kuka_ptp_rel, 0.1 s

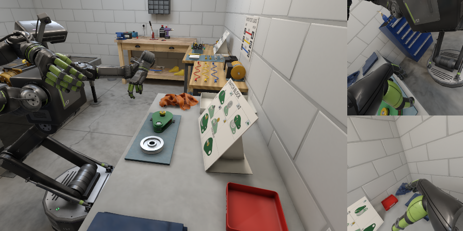R joints 20 121 23 127 74 -75 132, 414 -357 404, 83 18 -53, 33 -92 19, 96, tips 15 -12 123, 21 106 124, 4 106 125, -13 107 122, -28 104 102. L joints 76 36 -49 94 113 -103 -51, 415 128 141, 0 1 -100, 43 90 0, 56, tips 15 -11 124, 24 -82 125, 6 -82 125, -10 -40 66, -22 -39 60. Torso joints 276. Base. Camera 709 -848 575, -7 86 -50, 100 8 2

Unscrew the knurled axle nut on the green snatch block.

R: PTP_REL {A1 -0.26, A2 0.05, A3 -0.01, A4 -0.12, A5 -0.11, A6 0.15, A7 0.05}
L: PTP_REL {A1 0.01, A2 -0.12, A3 -0.06, A4 -0.27, A5 -0.07, A6 -0.05, A7 -0.14}
L: GRIP(56.3)
SET_base({forward 3.1, left -0.5, turn_left -0.05})
